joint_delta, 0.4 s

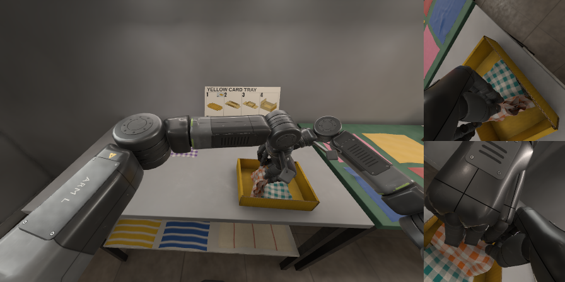R joints 65 49 -50 86 118 -75 -60, 498 -182 957, 2 34 -94, 4 94 34, 0, tips 16 39 124, 22 52 126, 4 49 125, -13 46 121, -28 49 109. L joints 101 -8 -90 77 88 -72 -12, 425 -179 956, 24 32 -92, 4 94 34, 0, tips 11 -43 124, 23 -50 126, 3 -54 128, -13 -47 122, -28 -49 109. Torso joints 256. Base. Head 2 34. Camera 118 0 1357, 78 3 -62, 4 -100 0

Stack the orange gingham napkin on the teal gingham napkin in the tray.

R491509506493506492484501t504535480i497476488m501491495r500501500l500500500 L494484499482495506499501t505480492i497512495m502510495r500500500l500499500 B500500500 E499500
